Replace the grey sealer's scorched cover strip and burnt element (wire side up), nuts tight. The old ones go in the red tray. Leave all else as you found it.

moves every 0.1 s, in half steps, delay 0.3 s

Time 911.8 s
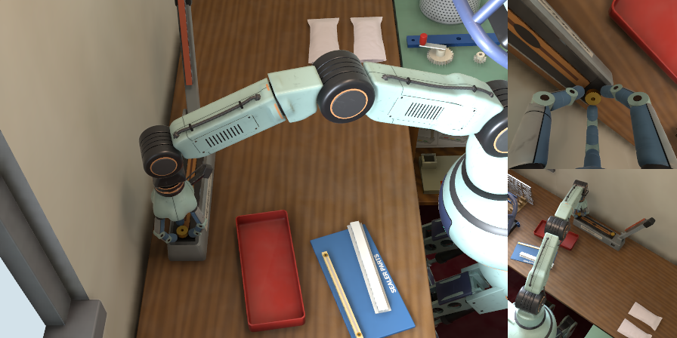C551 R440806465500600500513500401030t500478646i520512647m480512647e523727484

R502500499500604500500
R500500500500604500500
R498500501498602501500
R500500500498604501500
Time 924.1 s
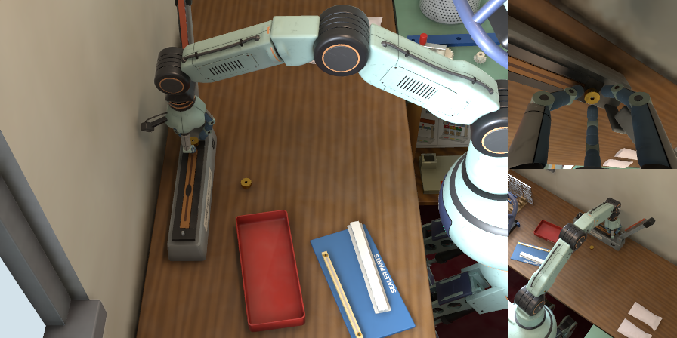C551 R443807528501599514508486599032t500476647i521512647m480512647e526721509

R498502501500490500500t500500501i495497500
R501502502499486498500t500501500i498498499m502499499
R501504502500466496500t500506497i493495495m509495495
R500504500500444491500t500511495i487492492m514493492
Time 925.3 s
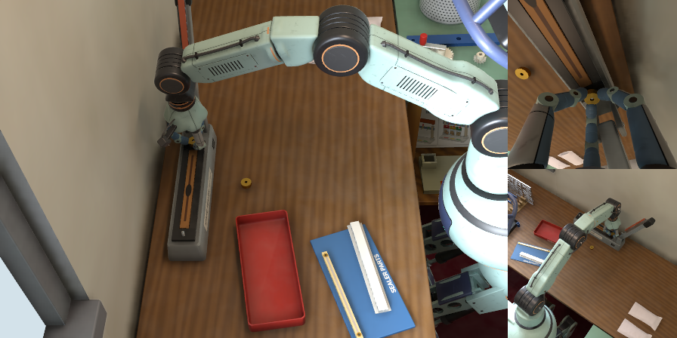C551 R443807528501599513448489585018t500483646i514509646m484507646e526721509

R501500502499398485500t500509496i490491494m514495493
R501500502501398484500i491492495
R501502502502398486500t500508497i492493496m512496495
R500502500499396485500t500509496i491492495m513496494
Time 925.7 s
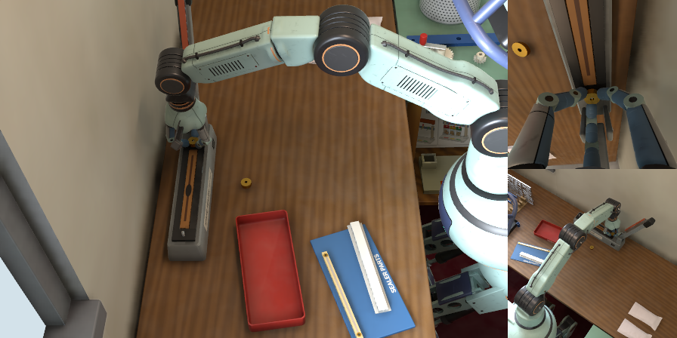C551 R443807528500599514417493556018t500483646i514509646m484508646e526721509

R501500502499396485500
R501500502501398484500i492493496
R501502502502396486500m512496494
R500502500500396487500
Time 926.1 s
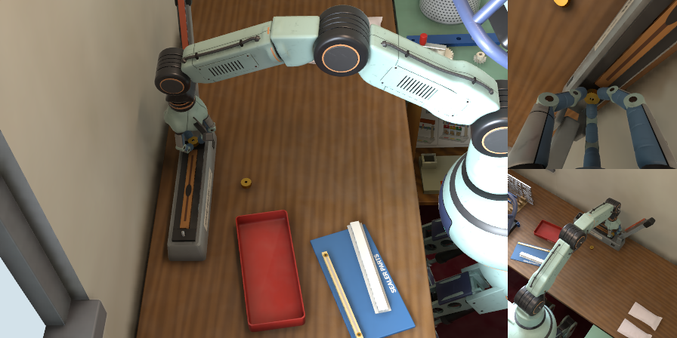C551 R443807528501599514402503481019t500482646i514508646m485508646e526721509

R500500500499398485500
R498502501501398484500
R501502502502396486500
R501500502502396486500i490493495m510496496
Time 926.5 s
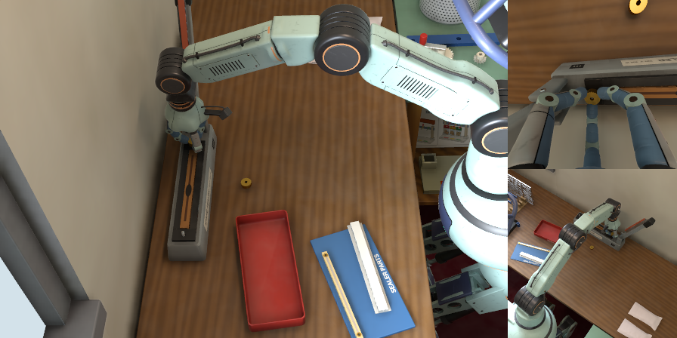C551 R443807528500599514445511417019t500482646i515508646m485508646e526721509

R501500502501396484500
R500502500500404487500
R500502500500440491500
R501500502501480497500
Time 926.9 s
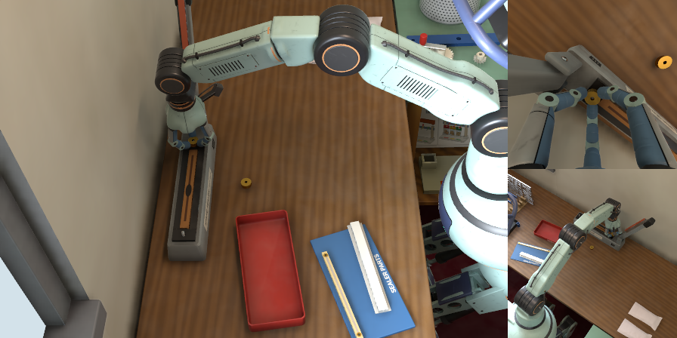C551 R443807528501599514521514403019t500482646i515508646m485508646e526721509

hold
hold
R498500501500504500500t500507497i493495497m507496497
R498498501500508500500t500502499i498498499m503499499
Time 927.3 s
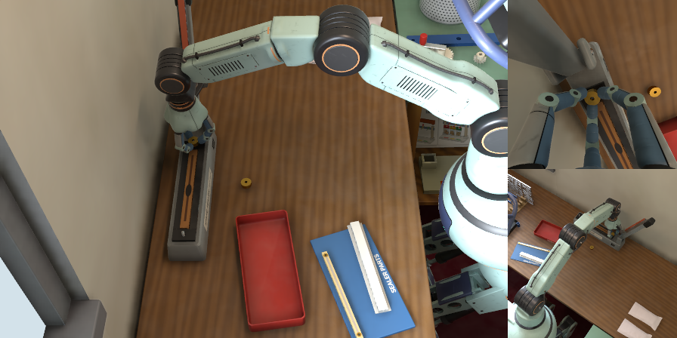C551 R443807528500599514555511417019t500482646i515508646m485508646e526721509

R500492500501514502500t500499500i501500500m499500500
R500490500502524504500t500497500i502501500m497501500
R500492500502554508500t500496500i503502499m496501500
R500496500500584513500t500496500
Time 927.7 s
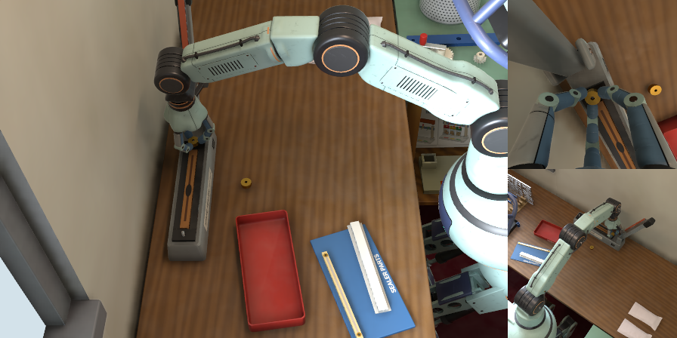C551 R443807528501599514551511415020t500482646i516509647m485509646e526722509

R499500498500600513500
R500500500500604513500m499501500
R500502500501602515500t500499500i501501500
R500500500501604515500m499501500
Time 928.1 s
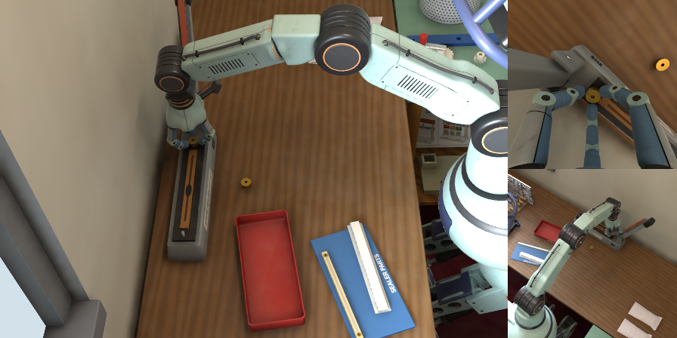C551 R443805528500599514505514401027t500478646i519510646m481510646e526721509

R500500500499602516500
R500500500499602516500
R500500500500602513500
R500500500500602513500
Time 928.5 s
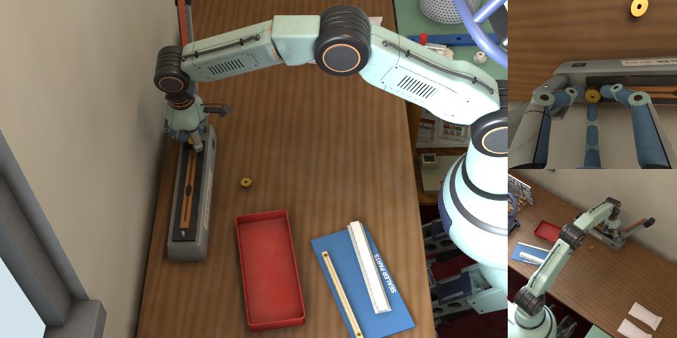C551 R443805528501599514432511427030t500477646i520511646m480511646e526721509

R500500500500600513500
R500500500501602515500
R500500500501602515500
R500500500499604516500
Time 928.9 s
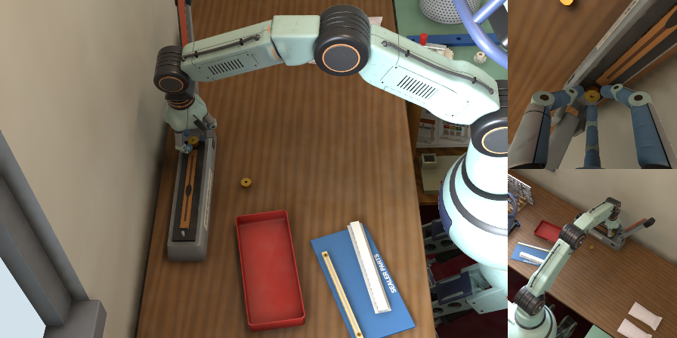C551 R443805528501599514400501496030t500477646i520511646m480511646e526721509

R500500500499604516500
R500500500500602513500
R500500500500602513500
R500500500501598515500
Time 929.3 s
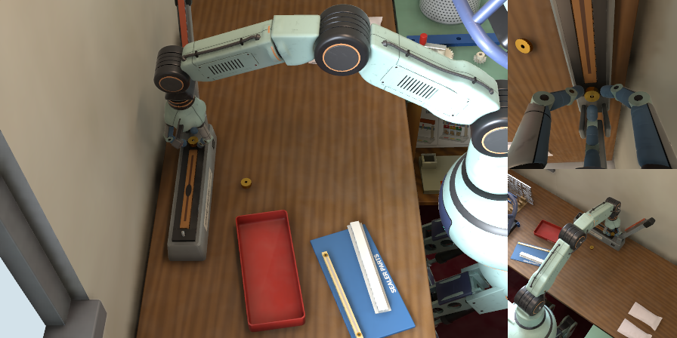C551 R443805528500599514427491568030t500477646i520511646m480511646e526721509

R500504500501574511500
R500508500499546507500
R500506500500524504500
hold
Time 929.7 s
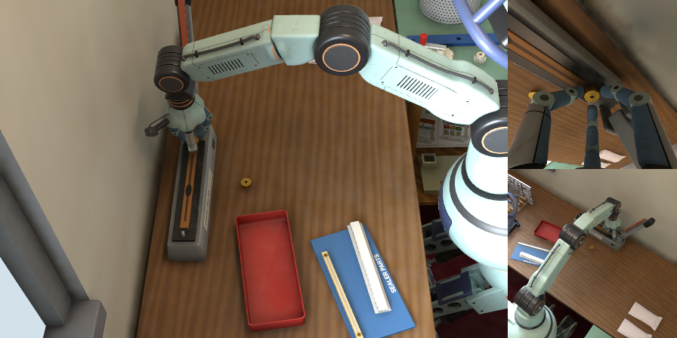C551 R443805528501599514493486599030t500477646i520511646m480511646e526721509

hold
hold
R500502500499496498500t500505500i497498500m503498500
R500504500499492498500
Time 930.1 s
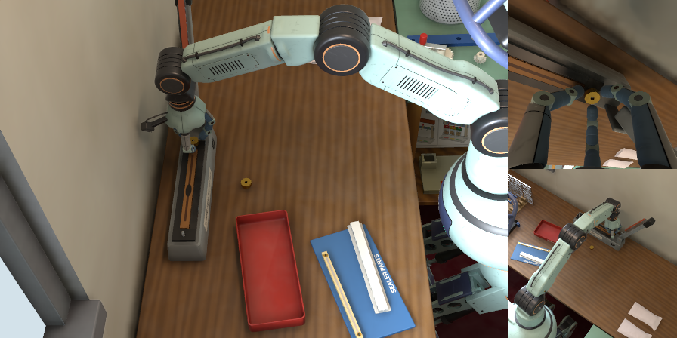C551 R443806528500599514509486599030t500477646i520511646m480511646e526721509

R501504502500490500500t500505500i497498500m503498500
R501502502501484497500t500505500i496498500m504498500
R500502500501450493500t500499500
R500502500500412487500t500499500i496498500m504498500
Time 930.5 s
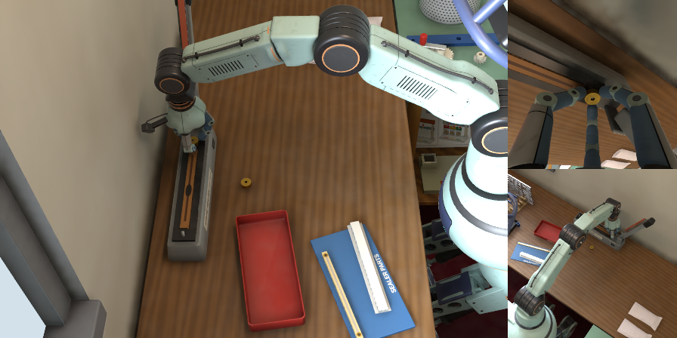C551 R443807528500599514504486599024t500481646i518510646m482510646e526721509

R501502502501396484500t500502499i498499499m503499498
R500502500499394485500t500507498i495496497m507497497
R500502500499392485500t500511496i491493494m510496494
R500500500501390484500m511495495
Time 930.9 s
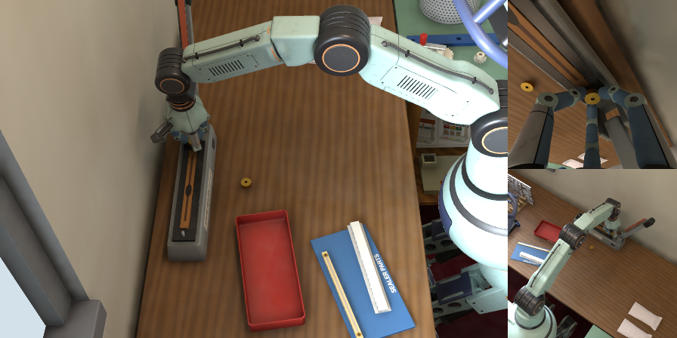C551 R443807528501599514458487590021t500481646i516510647m484508647e526721509

R498500501501392484500t500509496
R498500501499392485500i492493496
R500500500499392485500
R500500500501392484500
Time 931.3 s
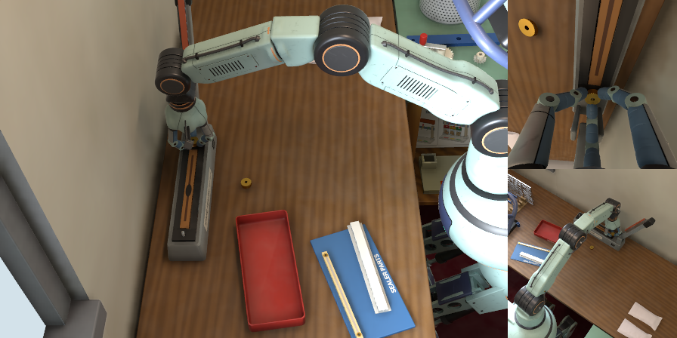C551 R443807528501599514405496530019t500483646i515509645m484508646e526721509

R500500500501394484500
R500500500499392485500
R500500500499392485500
R500500500501392484500
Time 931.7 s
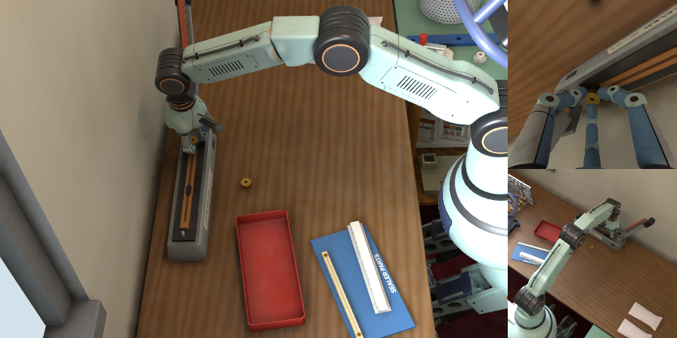C551 R443807528501599514413508451019t500483647i515509645m485508646e526721509

R500500500501392484500
R500500500501390484500
R500500500499392485500
R500500500500400487500
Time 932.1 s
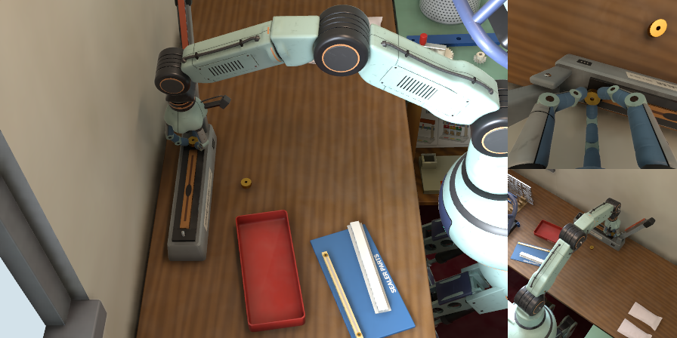C551 R443807528501599514478514403019t500483647i515508646m485508646e526721509

R500500500500438491500
R500500500501478497500
Ri491493495m508496496
hold
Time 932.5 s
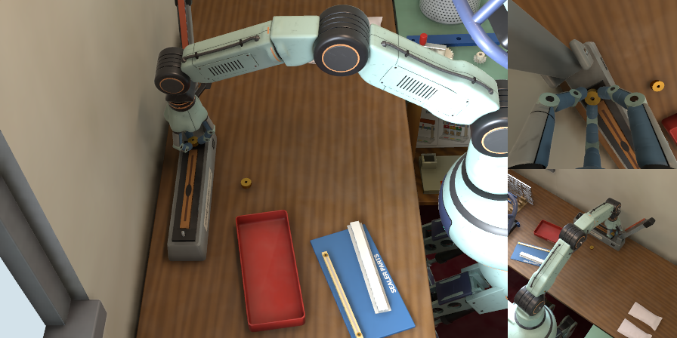C551 R443807528501599514551511415019t500483647i516508646m485508645e526721509

Rt500507497i493495497m506497498
R500498500500504500500t500503499i497499499m502499500
R500496500500508500500t500499500i501501500m499500500
R500492500501512502500t500497500i503502500m497501500
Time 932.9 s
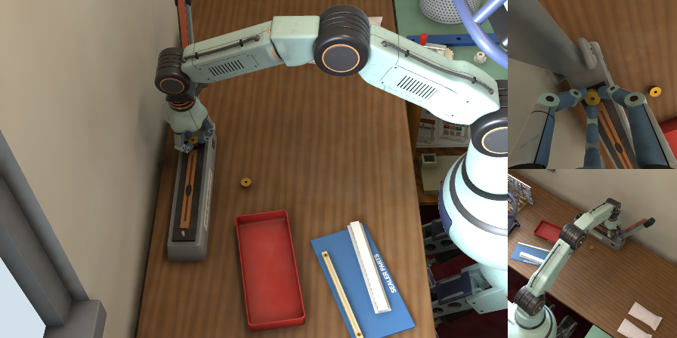C551 R443807528500599514555511417019t500483647i516508646m486508645e526721509

R502490499502522504500t500496500i503502500m496502500
R502492499502554508500
R500498500499586512500t500497500m499501500
R499500498500600513500m499501501
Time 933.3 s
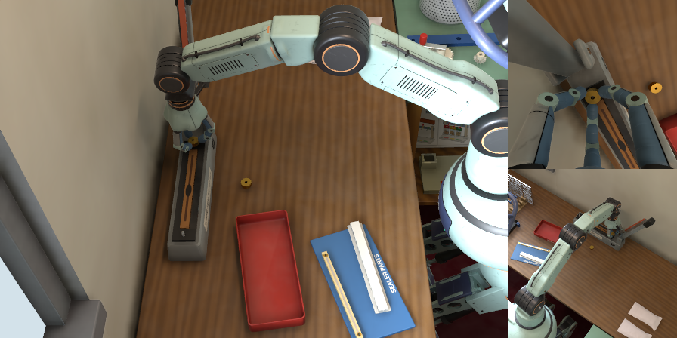C551 R443806528500599514548512413023t500480647i518509646m484509645e526721509

R500500500501602515500i500501500m499501501
R500500500501604515500
R500500500500602513500m499501500
R500502500500602513500
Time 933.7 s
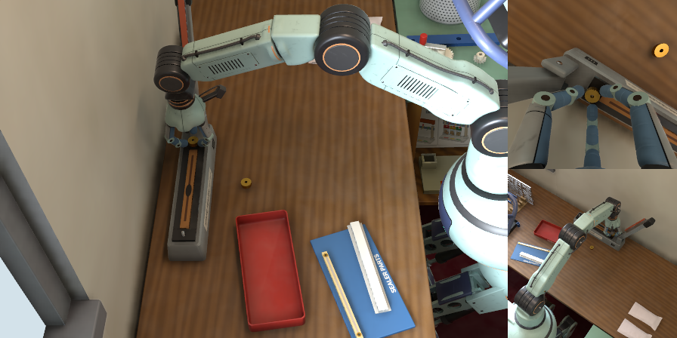C551 R443805527501599514485514402029t500477647i520510647m481511646e526721509

R500500500499602516500
R500500500499602516500
R500500500501604515500
R500500500500604513500
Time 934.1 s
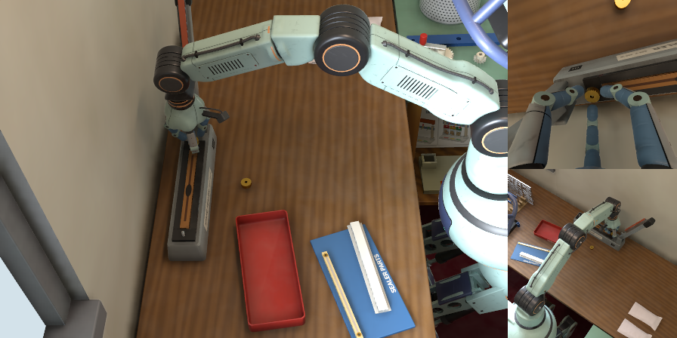C551 R443805528501599514419509441030t500477647i520511647m480512646e526721508

R500500500500602513500
R498500501501600515500
R500500500501600515500
R500500500499602516500
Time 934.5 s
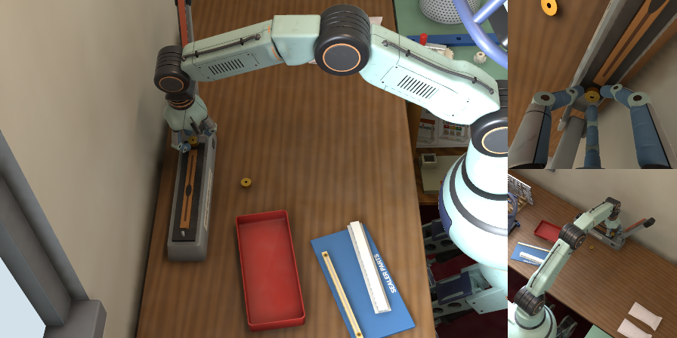C551 R443805527501599514401498517030t500477647i520511647m480512646e526721508

R500500500499602516500
R500500500500602513500
R500500500500598513500
R500504500501574511500
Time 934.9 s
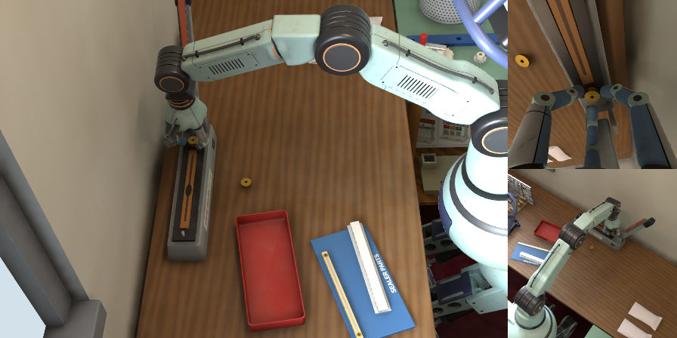C551 R443805528500599514442489581030t500477647i520511647m480512646e526721509

R501506502501546506500
R500506500499522503500
hold
hold
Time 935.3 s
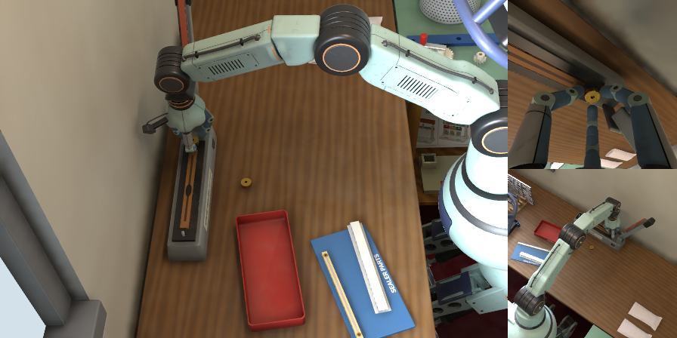C551 R443806528501599514502486599030t500477647i520511647m480512646e526721509

R500500500500500500500
hold
Rt500506499i496498500m503498500
R501502502500496500500
R501504502500492500500t500506500i496498500
R500502500500490500500t500504500i496497500m504498500
R500500500501484497500t500499500i498499500
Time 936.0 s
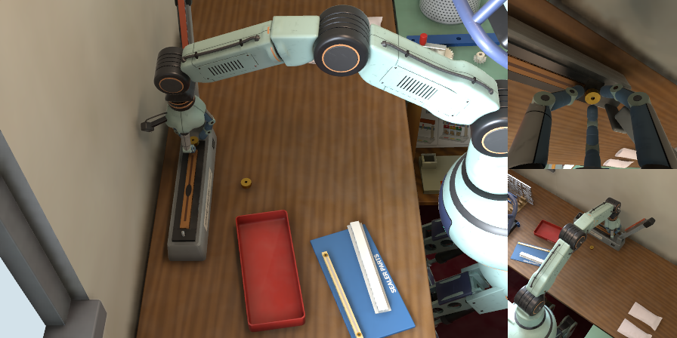C551 R443806528501599514508486599029t500478647i519511647m480512646e526721509

R501502502501450493500i500500499m504498501
R501502502500412487500t500504498i496497497m503498498
R500500500499396485500t500508497i492494496m506497496
R498500501499392485500t500511496i489492495m508496495
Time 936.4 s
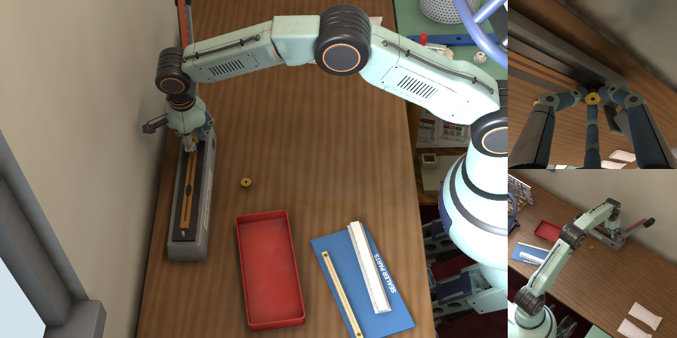C551 R443807528500599514500486599021t500482647i516510647m484510647e526721509

R500500500501392484500i489492495m510495495
R500500500501394484500t500510496i490492495
R500500500499394485500
R500500500499392485500i491492495
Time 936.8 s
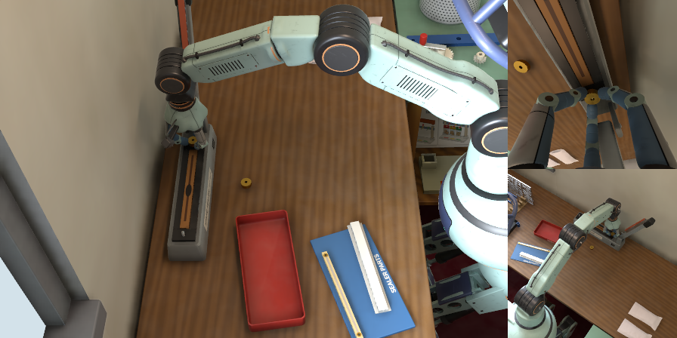C551 R443807528500599514432490573019t500482646i515509646m484509646e526721509

R500500500501390484500
R500500500501392484500
R500500500499392485500
R501500502499392485500
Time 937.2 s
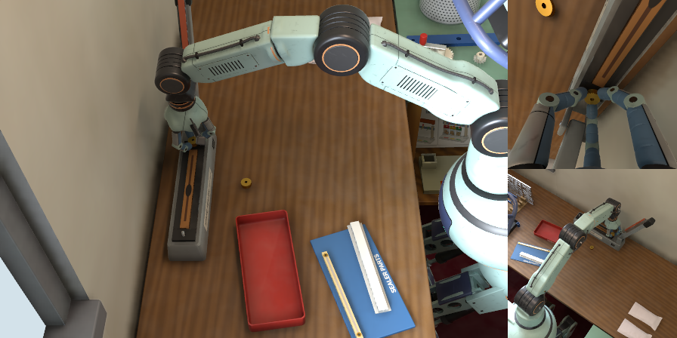C551 R443807528500599514400500500019t500483647i514509646m484508646e526721509

R501500502501392484500
R498500501501392484500i492492496
R498500501502392486500
R500500500500394487500
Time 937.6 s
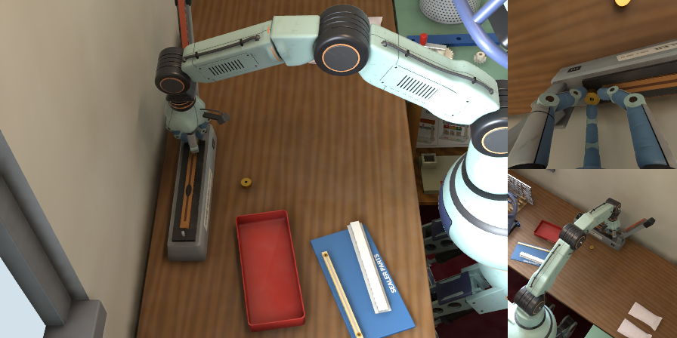C551 R443807528500599513433510427019t500482647i514509646m484508646e526721509

R500500500501392484500
R500500500502400486500
R500500500500438491500
Rt500511495i490492494m507496496
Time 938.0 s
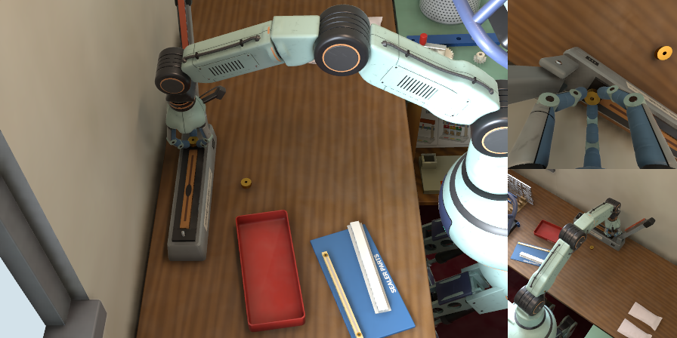C551 R443807528500599514509514401019t500482647i515508646m485508645e526721509

Rt500509496i492493496m505497498
Rt500508497i494494497m503497499
Rt500506497i495495497m503498499
R500498500501502502500t500502499i498498499m501499499
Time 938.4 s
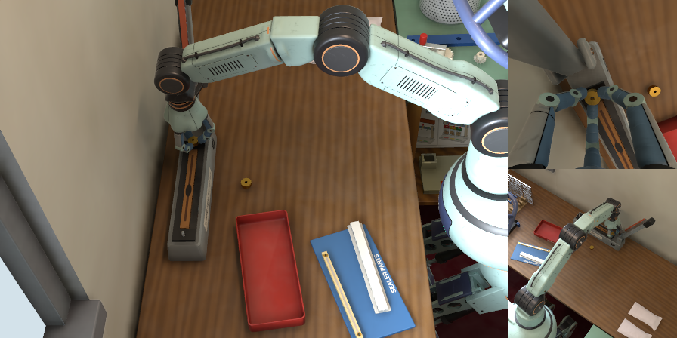C551 R443807528501599514555511417019t500483647i516508647m486508645e526721509

R500496500501508502500t500499500i501501500m500501500
R500492500501514502500t500497500i503502500m498501500
R500490500501522502500t500496500i504502500m497502500
R500492500499552507500
R499498498500586513500t500497500
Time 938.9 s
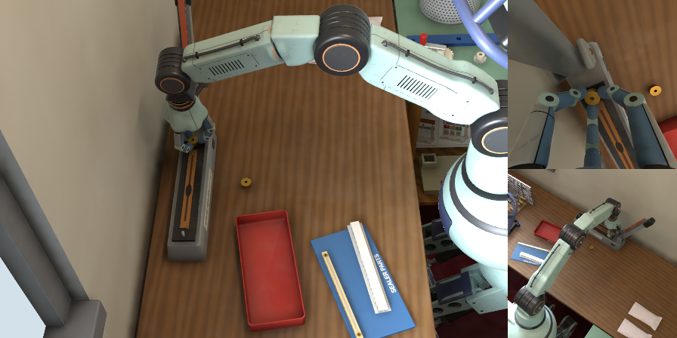C551 R443806528500599514552512415021t500481647i516509647m485509645e526721509

R500500500501600515500i501501500m499500501
R500500500500602513500m499500501
R500500500500602513500m498500501
R500502500500602513500
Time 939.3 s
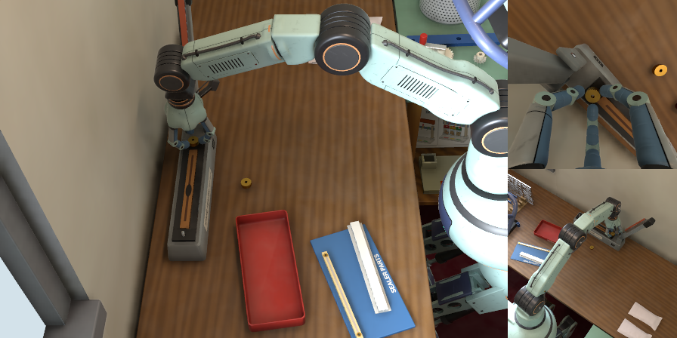C551 R443805528500599514514514402028t500477647i520510647m482511645e526721509

R500502500501602515500
R500500500501604515500
R500498500499602516500
R500500500499604516500
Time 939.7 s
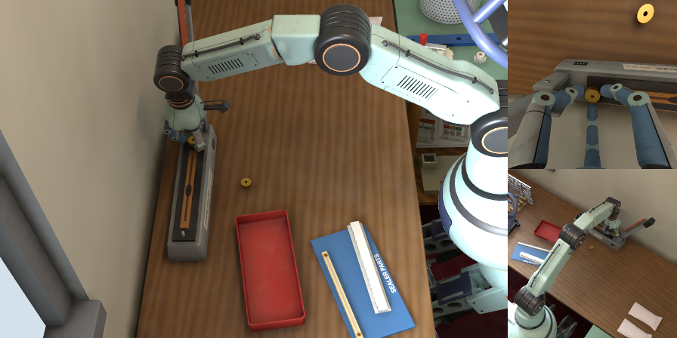C551 R443805528501599514441512420030t500477647i520511647m481511646e526721509

R500500500500602513500
R500500500500602513500
R500500500501602515500
R500500500501604515500
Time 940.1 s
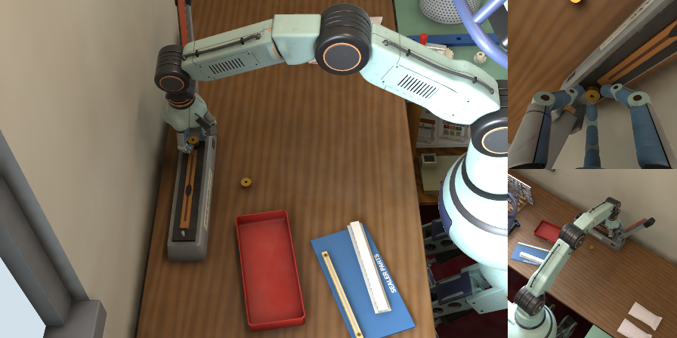C551 R443805528500599514401502487030t500477647i520511647m480511646e526720509

R500500500499604516500
R500500500499602516500
R500500500500600513500
R500502500500598513500
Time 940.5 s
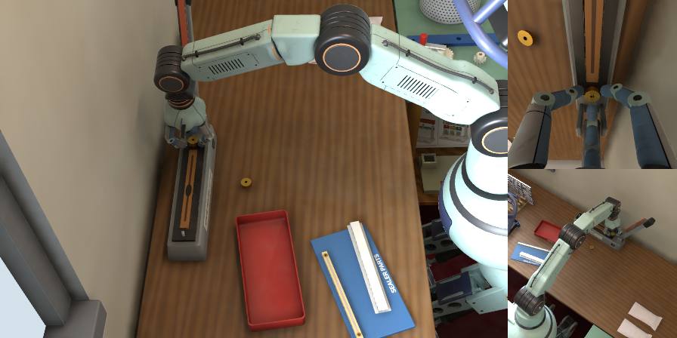C551 R443805528501599515421492560030t500477647i520511647m480511646e526721508

R500504500501574511500
R501506502501546506500
R500506500499522503500
hold
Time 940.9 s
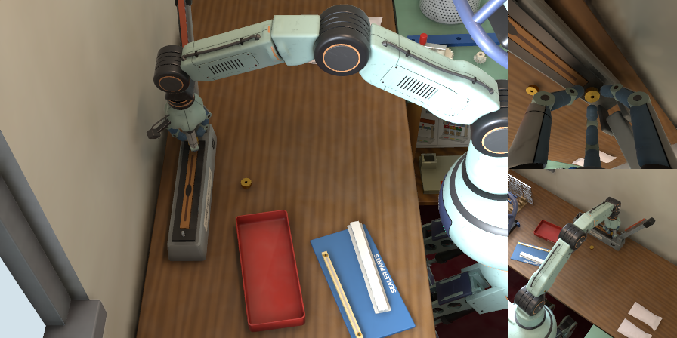C551 R443805528501599514486486598030t500477647i520511647m480511646e526721509

hold
R501502502500496500500t500506500i495498500m504498501
R501504502500494500500
R500502500500492500500t500506500i495498500m504498500
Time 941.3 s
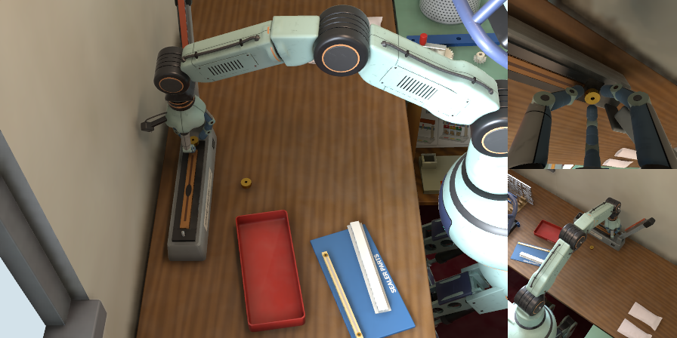C551 R443806528501599514508486599030t500477647i520511647m480511646e526721509

R500500500501484497500t500501499i495497499m506497499
R498500501501448493500i497498499m503498499
R500502500500412487500t500505498i495497498m505497498
R500500500499396485500t500509497i492495496m509496496
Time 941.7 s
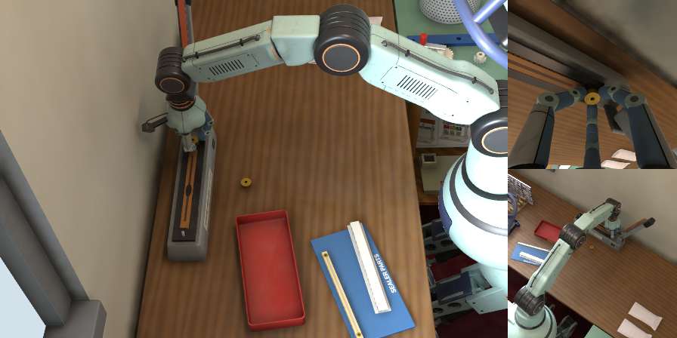C551 R443807528500599514504486599022t500481647i516510647m483509647e526721509

R500500500499392485500t500512496i489493494m513495494
R500500500499392485500t500510496i490492494
R500500500501392484500
R498500501501392484500
